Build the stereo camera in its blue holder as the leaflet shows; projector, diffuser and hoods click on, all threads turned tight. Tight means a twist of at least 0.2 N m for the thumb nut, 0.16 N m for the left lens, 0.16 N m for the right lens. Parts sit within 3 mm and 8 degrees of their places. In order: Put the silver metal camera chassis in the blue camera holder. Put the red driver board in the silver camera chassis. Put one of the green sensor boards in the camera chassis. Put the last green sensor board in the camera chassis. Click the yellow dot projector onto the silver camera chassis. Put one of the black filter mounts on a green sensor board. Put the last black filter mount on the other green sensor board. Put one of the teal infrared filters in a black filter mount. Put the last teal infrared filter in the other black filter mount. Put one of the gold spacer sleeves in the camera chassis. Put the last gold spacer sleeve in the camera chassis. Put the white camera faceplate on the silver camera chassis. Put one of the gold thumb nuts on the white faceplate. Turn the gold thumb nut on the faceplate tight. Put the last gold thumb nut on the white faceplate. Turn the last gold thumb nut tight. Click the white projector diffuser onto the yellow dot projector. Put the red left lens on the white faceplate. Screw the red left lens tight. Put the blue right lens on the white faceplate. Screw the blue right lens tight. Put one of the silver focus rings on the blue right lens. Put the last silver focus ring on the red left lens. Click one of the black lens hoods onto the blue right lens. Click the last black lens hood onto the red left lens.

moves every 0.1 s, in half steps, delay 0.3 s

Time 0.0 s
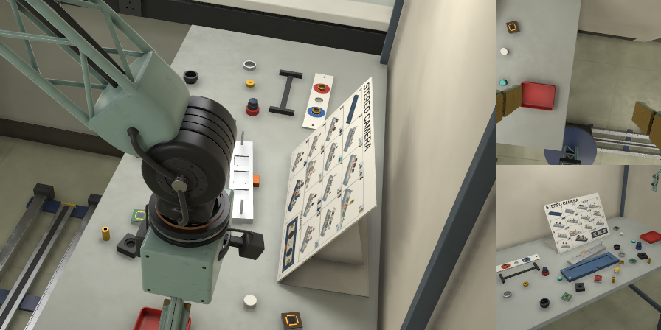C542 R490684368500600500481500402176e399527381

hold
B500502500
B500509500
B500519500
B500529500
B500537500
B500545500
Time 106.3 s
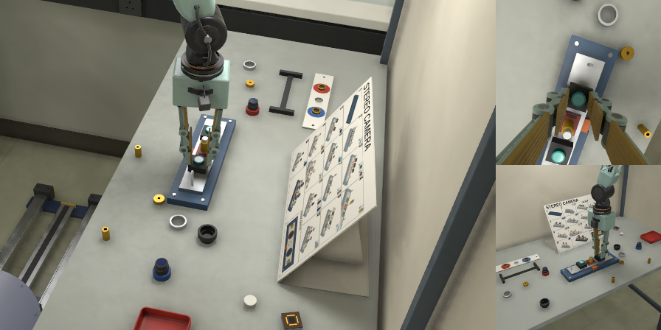C542 R487739526500600500400500501034e439547516

R416480539490500501500
R408494544491500502500
R406500546491500502500
R406512540491500502500
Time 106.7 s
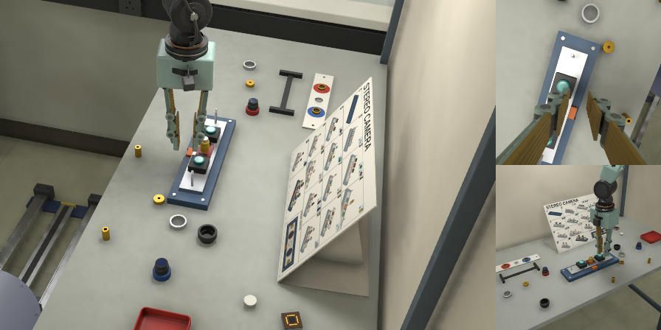C542 R477731530501600496400501501031e431539520

R412524540491500502500
R431538531493500504500
R452544522496500504500
R476542509498500504500
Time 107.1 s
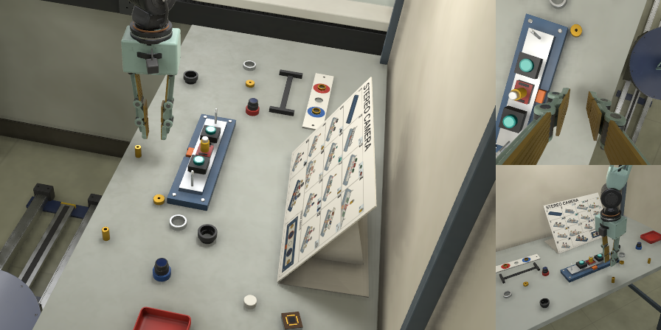C542 R457732539502599490400502501031e422535531

R489530502
hold
hold
R500500500500500500500
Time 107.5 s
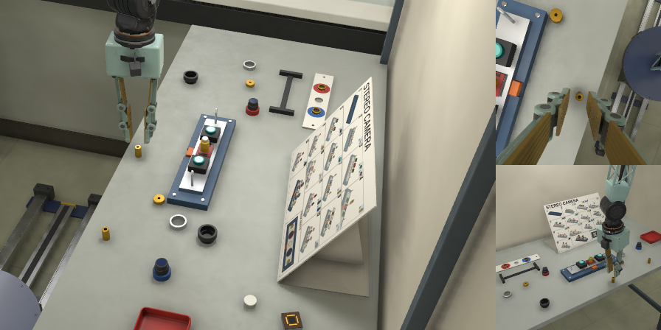C542 R449739543501599486400501501031e423540542

hold
hold
R499508501
R499520501
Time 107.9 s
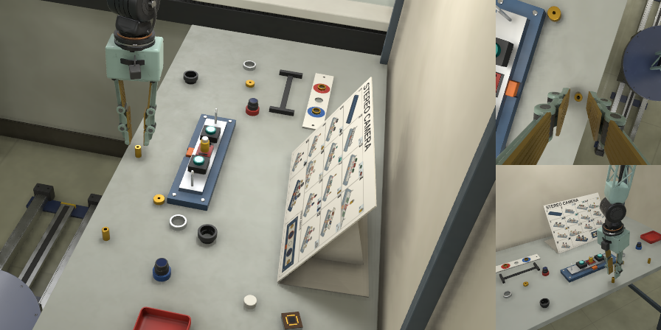C542 R448741543500599486400500501031e425542543

R499532501
R500536500
R500530500
R500520500
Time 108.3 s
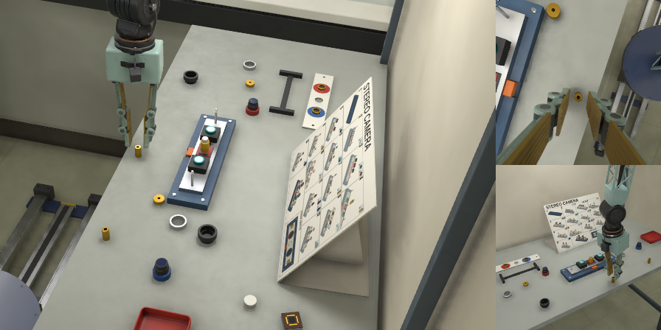C542 R448743543500599486400500501031e426543544

R500508500
hold
hold
R500500500500500500468
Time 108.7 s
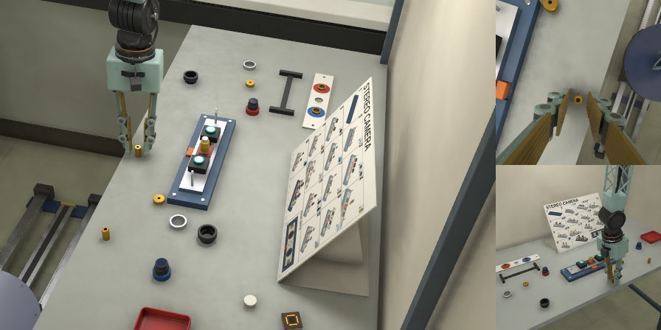C542 R448749543500599486400500501031e431549546

hold
hold
hold
hold
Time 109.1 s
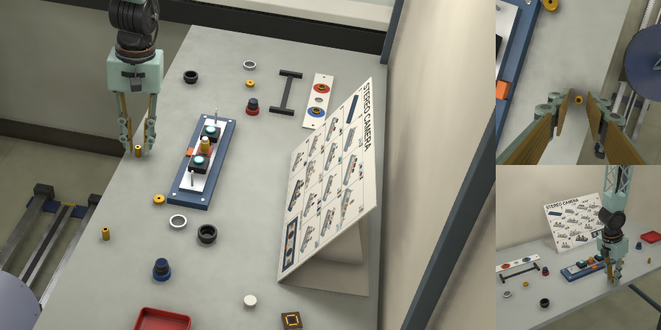C542 R448749543500599486400500501030e431549546

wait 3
R500486500
R501468501500498500500
R506438503500494500500
R512416508500492500500
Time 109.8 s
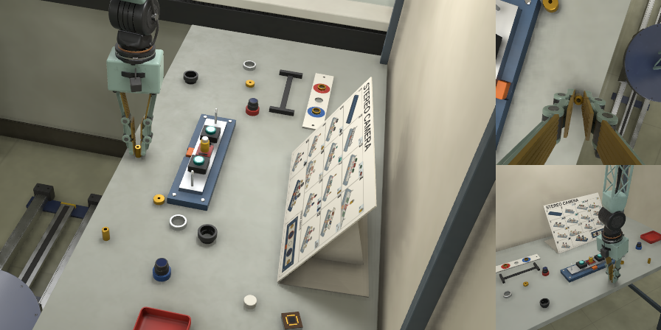C542 R448749543500599486400500501014e431549546

R529404517499490501500
R551408529499488501500
R573432544498488504500
R590456553500488503500
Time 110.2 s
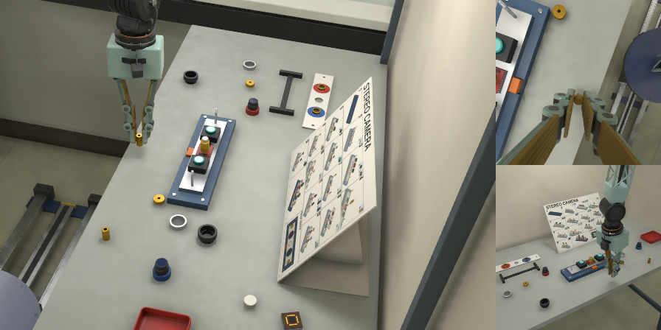C542 R450738544501599486400501498014e423539542

R600480558500488500500
R602494558500488497500
R607504560502488496500
R605508558502488496500
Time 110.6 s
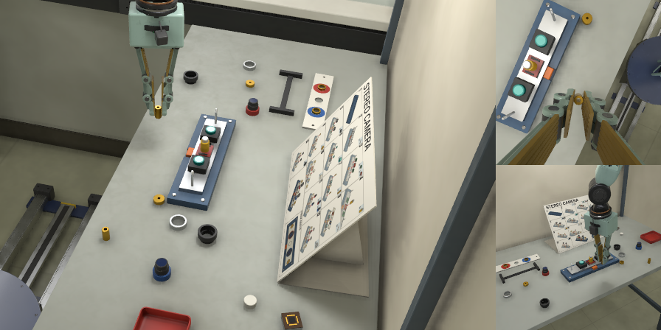C542 R463722552500599486401499489014e416533539

R591514552502490496500
R575522543502490496500
R550526528
R528524515503496494500
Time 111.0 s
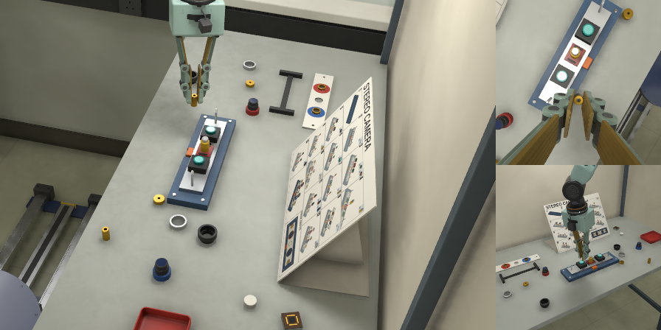C542 R484722564500599486402497481014e424542545

R510514505
hold
hold
R500500500
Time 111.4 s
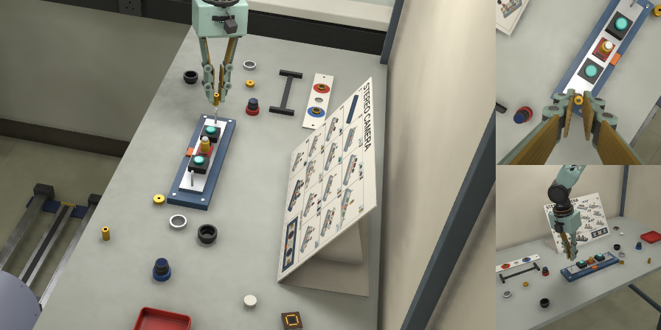C542 R495726571501599486403498476014e430549549

hold
hold
R500502500
R499506501
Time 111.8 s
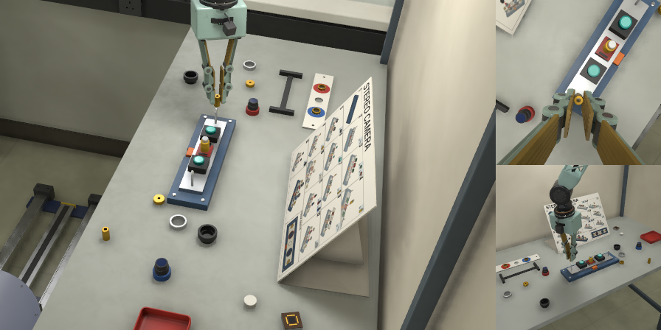C542 R495727571503599487403500476014e430549548

R497510503
R497512503
R499512501
R500512500
R500512500
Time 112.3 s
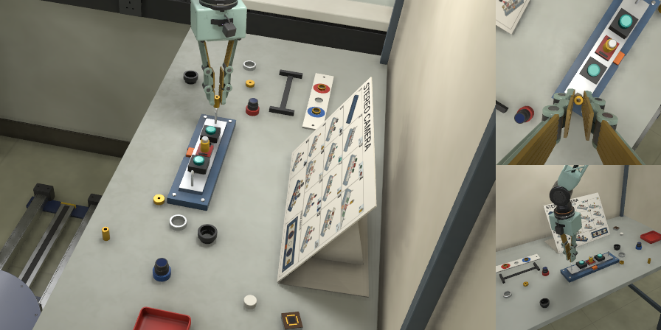C542 R495728571503599487403500476014e430550549

R500512500
R500512500
R500512500
R500512500
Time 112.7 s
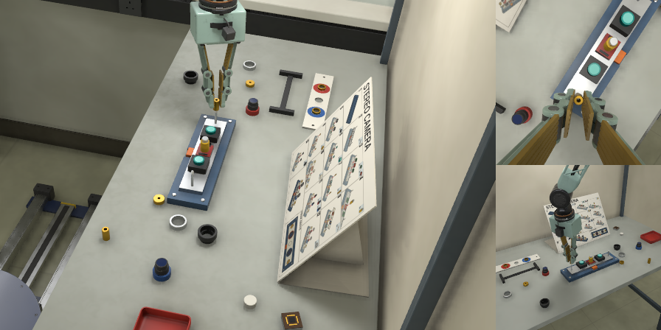C542 R495730571503599487403500476014e432551550

R500512500
R500516500
R500514500
R500508500
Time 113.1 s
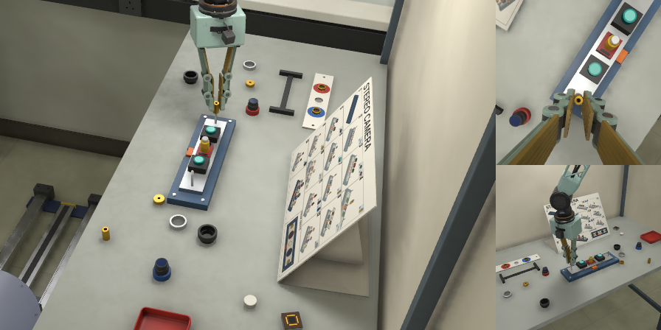C542 R495733571503599487403500476014e433552550

R500510500
R500512500
R500512500
R500512500
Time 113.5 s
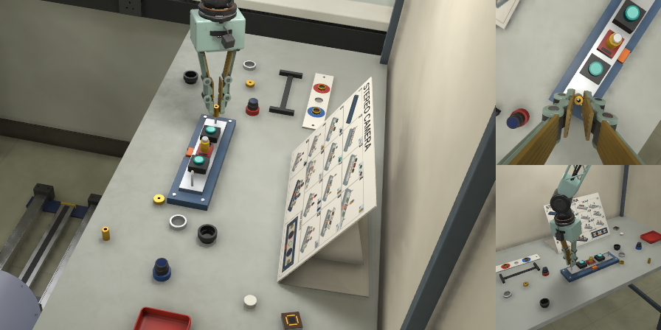C542 R495736571503599487403500476014e434554551

R500512500
R500512500
R500512500
R500510500
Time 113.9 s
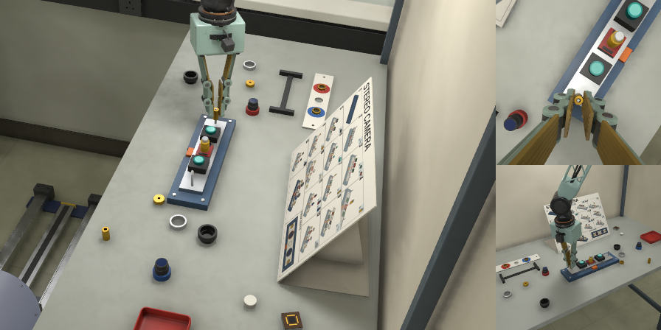C542 R495738571503599487403500476014e435556552

R500510500
R500510500
hold
hold
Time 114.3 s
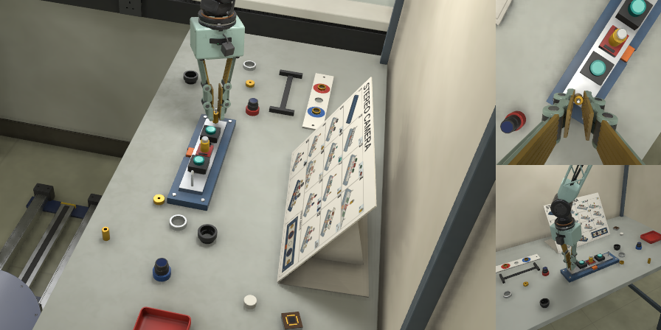C542 R495740571503599487403500476014e436557552

R500502500500500500510
hold
hold
hold
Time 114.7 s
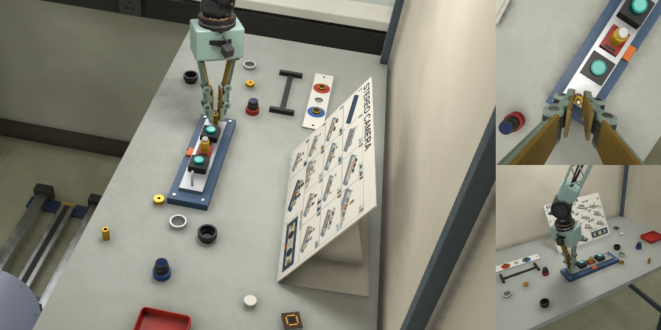C542 R495742571503599487403500476014e437558553

hold
hold
R500488500
R499470499500500500507
R496442496500498500500
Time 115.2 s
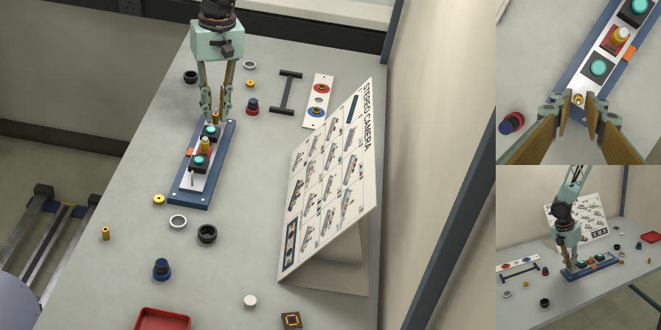C542 R495742571503599487403500476024e437558553

R491426484503494500500
R474436454504490502500
R457460420507486505500
R447482402510484505500
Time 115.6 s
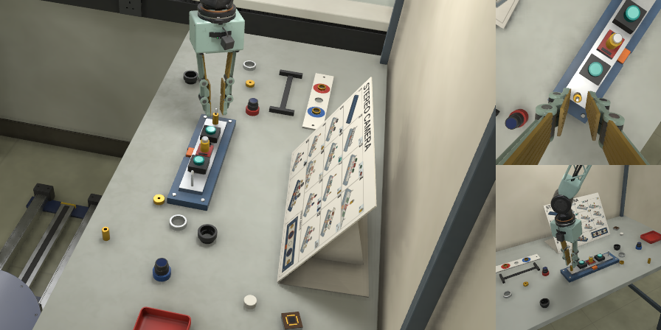C542 R495734571504599487403500475031e434554551

R445492399510484505500
R443496400508484506500
R445500399507484507500
R445500399507484507500
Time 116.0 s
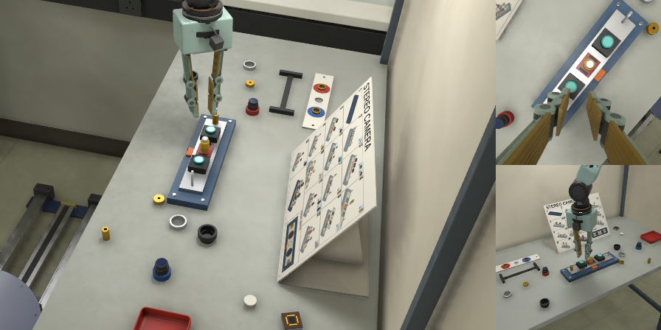C542 R486726554504600493406501465031e427542538

R443500397507484507500
R445500399505484509500
R445500399505484509500
R445502401505484509500
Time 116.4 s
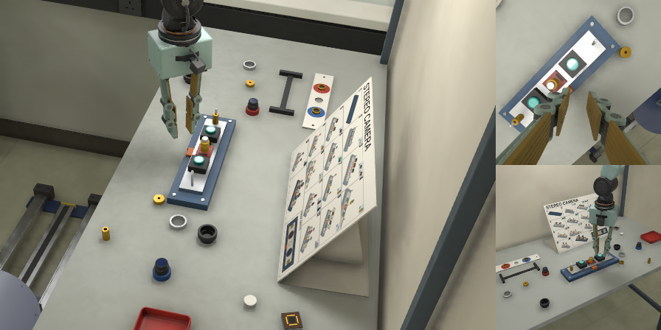C542 R476726536502600499411502455031e425535522

R443500400505484509500
R443500400504484507500
R442502399505484509500
R443504400505484509500
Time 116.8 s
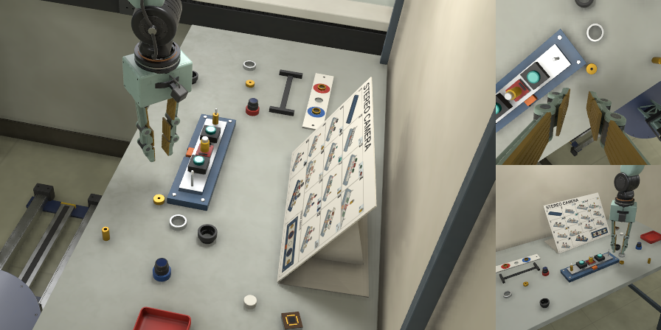C542 R464726515498600505417501445031e424531505

R445506399504484510500
R445518401502482509500
R447534407502482509500
R459554429502486509500
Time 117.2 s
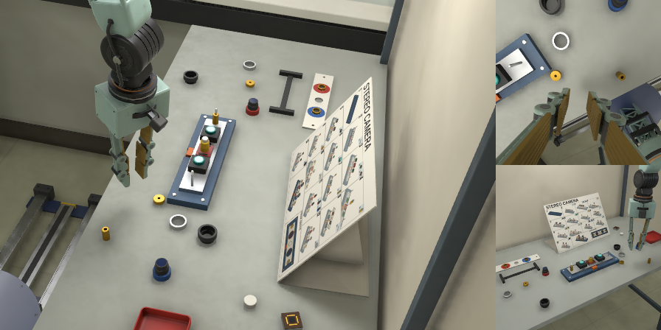C542 R451726491493599511424502435031e422530487

R474562454500488508500
R487554477498490507500
R495538491
R499518499
